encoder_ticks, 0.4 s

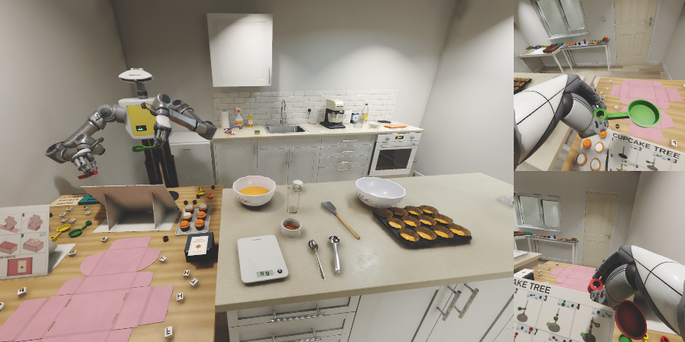R joints 20 55 -35 133 3 -64 95, 616 -234 331, 48 40 -78, 87 -34 36, 19, tips 16 33 134, 26 68 135, 8 67 135, -11 47 60. L joints 63 37 -35 109 41 -98 87, 721 108 469, 13 -37 -92, -94 -35 0, 18, tips 16 -33 133, 26 -66 135, 7 -69 134, -11 -46 60. Torso joints 852. Base. Camera 1845 251 779, -86 29 -41, 32 95 -1
2276,2672,1653,3557,2086,1315,3123,19,16,33,134,26,68,135,8,67,135,-11,47,60,2765,2474,1647,3287,2520,928,3039,18,16,-33,133,26,-66,135,7,-69,134,-11,-46,60,852,0,0,2048

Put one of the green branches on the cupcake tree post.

2108,2578,1627,3547,1851,1270,3200,4,14,54,127,24,56,131,7,58,131,-12,47,60,2766,2473,1647,3286,2520,928,3038,3,8,-52,127,24,-59,133,6,-58,130,-11,-46,61,852,0,0,2048
